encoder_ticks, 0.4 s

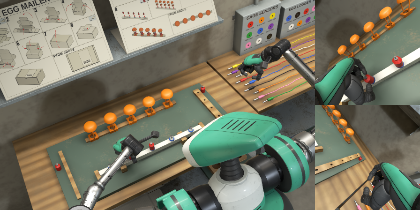R joints 117 84 -71 99 102 -80 -8, 531 -396 183, 1 1 -100, 90 43 1, 10, tips 17 30 106, 18 65 108, 6 44 74, -10 40 66, -21 39 60. L joints 142 71 -114 133 69 -73 67, 502 212 70, 0 1 -100, -100 -4 0, 16, tips 17 -25 106, 17 -68 107, 6 -43 74, -10 -40 66, -21 -39 60. Torso joints 110. Base. Camera -423 447 1306, 65 -27 -71, -46 -88 -9
3375,3008,1244,3174,3204,1139,1955,10,17,30,106,18,65,108,6,44,74,-10,40,66,-21,39,60,3665,2861,751,3563,2834,1219,2812,16,17,-25,106,17,-68,107,6,-43,74,-10,-40,66,-21,-39,60,110,0,0,2048

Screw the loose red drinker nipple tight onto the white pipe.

3373,3008,1243,3174,3204,1141,1955,10,17,30,106,18,64,108,6,44,74,-10,40,65,-21,39,60,3638,2599,760,3446,2935,880,3477,16,18,-26,106,17,-68,108,6,-44,74,-10,-40,66,-21,-39,60,111,0,0,2048
